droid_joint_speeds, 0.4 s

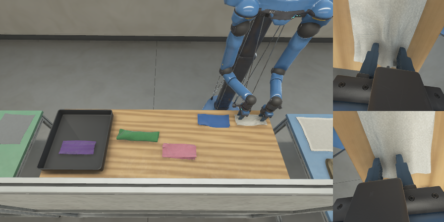R joints -25 -3 100 0 -97 -66, 388 -73 15, 0 0 -100, 100 1 0, 29. L joints -20 -4 101 0 -97 -69, 395 102 15, 0 0 -100, -100 -1 0, 37. Torso joints 786. Base. Camera 1162 -661 1278, -54 -1 -84, -3 100 1

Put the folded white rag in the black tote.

[0.01, 0.04, -0.05, -0.01, 0.00, -0.01, 0.58, 0.02, 0.05, -0.06, 0.00, 0.00, -0.02, 0.45, 0.000, 0.000, 0.000, 0.000]
